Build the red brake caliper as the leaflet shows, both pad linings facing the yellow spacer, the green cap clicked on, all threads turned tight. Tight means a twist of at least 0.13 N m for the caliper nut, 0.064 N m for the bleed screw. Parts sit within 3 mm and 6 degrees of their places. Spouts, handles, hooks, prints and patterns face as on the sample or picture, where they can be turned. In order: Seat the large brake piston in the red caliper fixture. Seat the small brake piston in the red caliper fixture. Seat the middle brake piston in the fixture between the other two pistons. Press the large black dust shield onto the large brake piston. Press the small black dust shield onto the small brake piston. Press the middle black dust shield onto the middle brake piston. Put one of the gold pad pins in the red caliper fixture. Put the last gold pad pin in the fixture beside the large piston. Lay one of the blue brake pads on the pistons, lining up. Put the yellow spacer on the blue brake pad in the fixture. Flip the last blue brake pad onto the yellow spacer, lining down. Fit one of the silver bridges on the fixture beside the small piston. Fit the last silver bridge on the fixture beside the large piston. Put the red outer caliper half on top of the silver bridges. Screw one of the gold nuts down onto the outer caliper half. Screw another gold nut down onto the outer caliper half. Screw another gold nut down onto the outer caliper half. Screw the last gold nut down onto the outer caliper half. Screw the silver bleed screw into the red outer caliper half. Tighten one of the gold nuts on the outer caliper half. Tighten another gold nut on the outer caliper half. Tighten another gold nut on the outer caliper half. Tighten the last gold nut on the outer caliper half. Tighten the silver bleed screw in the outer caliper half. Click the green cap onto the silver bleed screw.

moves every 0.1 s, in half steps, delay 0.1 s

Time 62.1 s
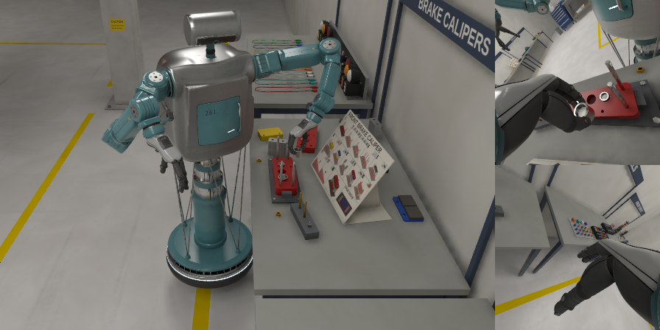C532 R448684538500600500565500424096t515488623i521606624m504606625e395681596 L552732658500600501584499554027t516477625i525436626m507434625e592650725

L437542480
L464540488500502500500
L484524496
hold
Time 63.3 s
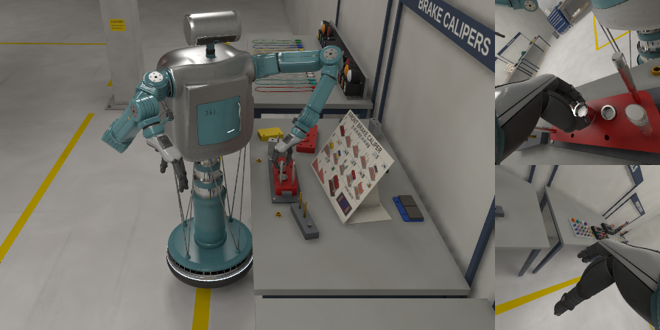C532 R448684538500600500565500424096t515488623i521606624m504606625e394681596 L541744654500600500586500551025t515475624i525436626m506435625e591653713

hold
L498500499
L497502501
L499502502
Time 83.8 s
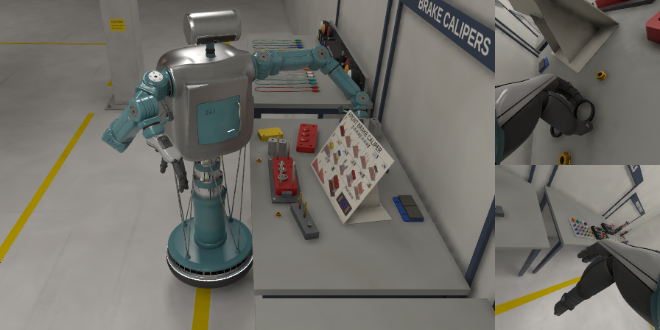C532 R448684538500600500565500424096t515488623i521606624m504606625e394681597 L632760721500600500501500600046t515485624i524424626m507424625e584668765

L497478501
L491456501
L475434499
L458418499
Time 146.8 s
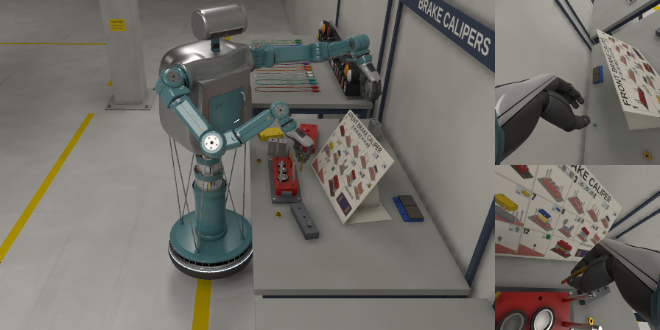C532 R556729639501600500587499450000t515536624i516554625m507545562e470710631 L630684693500600500443500582026t516474624i524433625m506433625e587664772

R469544529e470528503
R486534512
hold
R499504502
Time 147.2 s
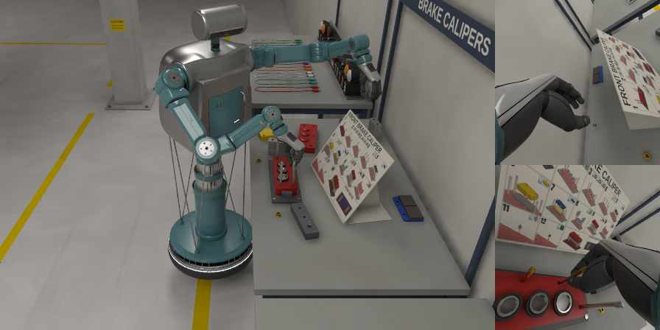C532 R551735643500600500587500450000t515536624i516554625m507545562e466714631 L630684693500600500443500582026t516474624i524433625m506433625e587664773

R500500500
hold
R501502498
R501508496507498497500
R502514494512498497500
R500516493511500495500 L500500500
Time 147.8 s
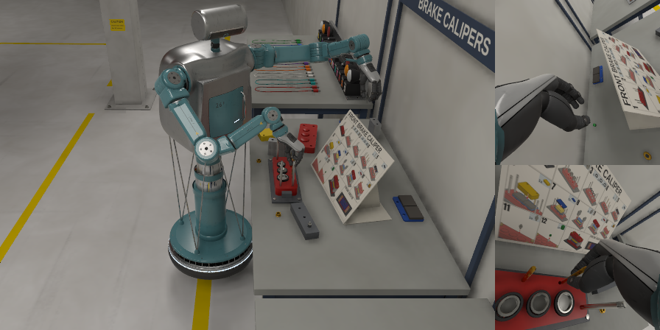C532 R551737643501600503587501451000t515536624i516554625m507545562e465715631 L630684693500600500443500582026t516474624i524433625m506433625e587664773

R501514496
R501512498
R500510500
R500508500
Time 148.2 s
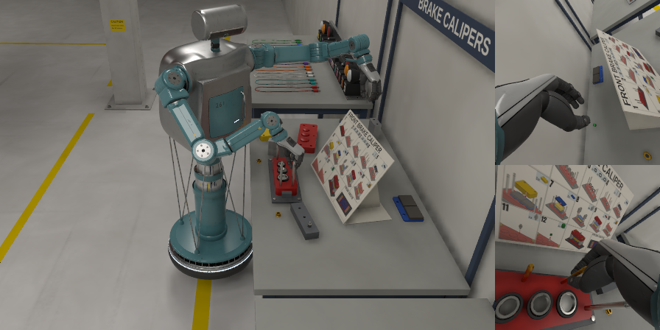C532 R552739642502600506587501451000t515536624i516554625m507545562e463717631 L630684693500600500443500582026t516474624i524433625m506433625e587664773

hold
R500500500
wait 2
R500508500
R500516500
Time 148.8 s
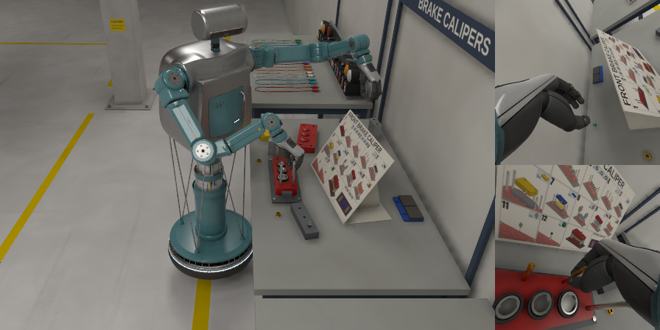C532 R552740642503600506587501451000t515536624i516554625m507545562e463717632 L630684693500600500443500582026t516474624i524433625m506433625e587664773

R500520500
R500518500
hold
R500504500
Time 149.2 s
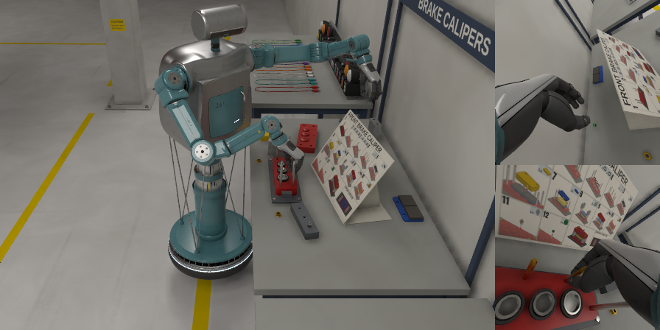C532 R552744642502600506587501451000t515536624i516554625m507545562e462718632 L630684693500600500443500582026t516474624i524433625m506433625e587664773

hold
hold
Rt500504499i501496499 L501502513500498500500t500506500i500494500m500494500
R500498500t500499500i500499500 L502506528500496500500t500512500i500488500m500488500
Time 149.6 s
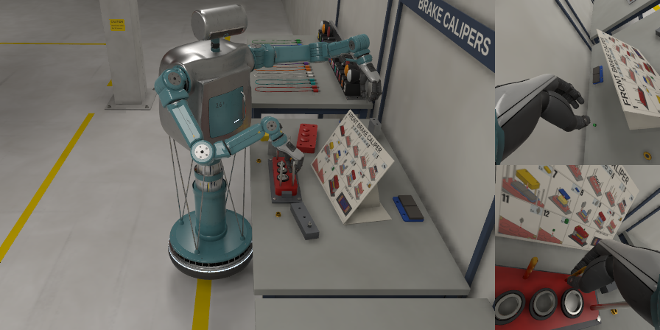C532 R552744642502600506587501451000t515536624i516554625m507545562e462718632 L630684693500600500443500582026t516474624i524433625m506433625e587664773

Ri500501500 L503522551500486500500t500517500i500483500m500484500
R500496500t500498500i500501500 L503540571500476500500t500516500i500484500m500484500
R500478500t500498500i500502500 L503554586500462500500
R498454499t500497500i499503500 L505562592500454500500
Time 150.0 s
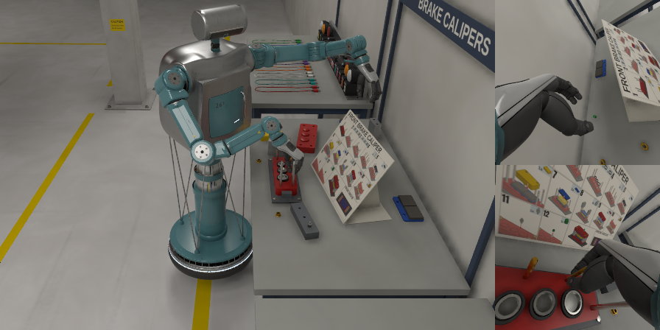C532 R552743642502600507587501451002t515533624i516556626m507545562e462718632 L630690706500600500432500574061t515491625i524415625m507415625e583666787

R494426491t500494500i499508499m500499504 L504566594500450500500
R487408481t500496500e515454462 L504566594500448500500
R481400469t500499500i499506500m500499508e507430436 L504564594500448500500
R473402459m500500505e500424431 L506564595500450500500
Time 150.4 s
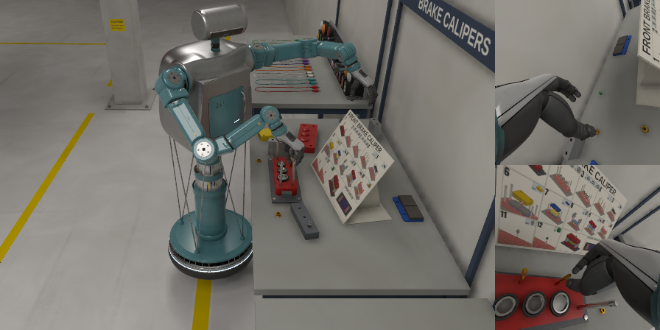C532 R550727640503600506587501451009t515529624i515562625m507544566e465709624 L631704725500600500410500544067t515494625i524412625m507412625e574665802

R468406452499502502500t500501500e494436447 L505566597500450500500
R466408448499504502500m500500502 L505566597500452500500
R464408447m500500502 L504564594500462500500
R462410446499502502500e486440461 L504566594500476500500
